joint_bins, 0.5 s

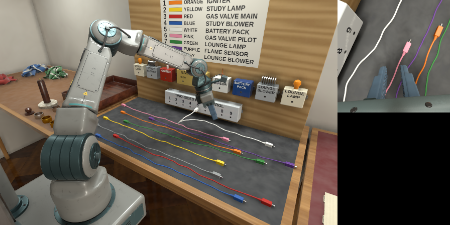R joints -34 49 -63 98 38 44 24, 620 -142 106, 17 -33 -93, -88 -48 1, 22. Torso joints 453. Base. Camera -131 -440 528, 72 52 -46, 57 -82 -3

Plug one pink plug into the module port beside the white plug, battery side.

146 159 121 111 137 148 184 50 128 128 128 128
